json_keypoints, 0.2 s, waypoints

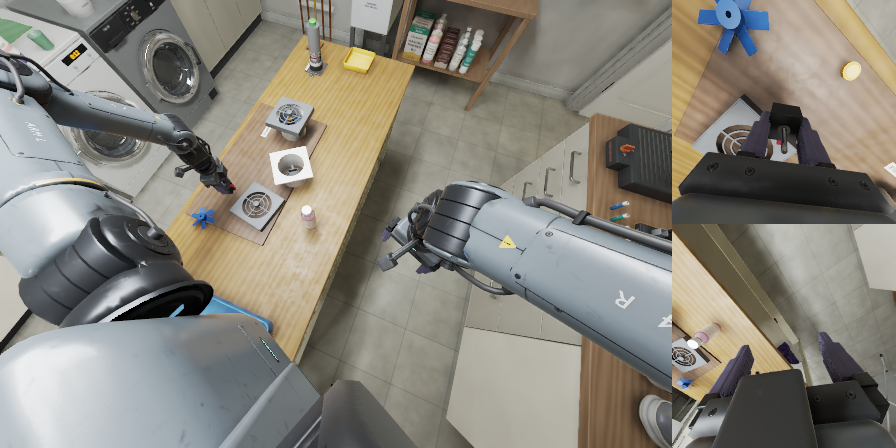R 391 11 350, 0 0 -100, 0 -100 0, 94. L 191 644 96, 1 0 -100, 62 78 1, 38. Base. Camera 198 39 857, 24 24 -94, 72 -70 0
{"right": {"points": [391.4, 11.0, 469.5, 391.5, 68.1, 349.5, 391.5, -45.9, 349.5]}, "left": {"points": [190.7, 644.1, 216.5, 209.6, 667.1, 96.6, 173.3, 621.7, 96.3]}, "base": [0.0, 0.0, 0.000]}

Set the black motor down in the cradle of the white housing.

{"right": {"points": [391.6, 11.0, 469.5, 391.7, 68.0, 349.5, 391.6, -46.0, 349.5]}, "left": {"points": [215.8, 633.7, 247.6, 236.7, 645.9, 127.6, 195.1, 621.5, 127.5]}, "base": [0.1, 0.3, 0.000]}
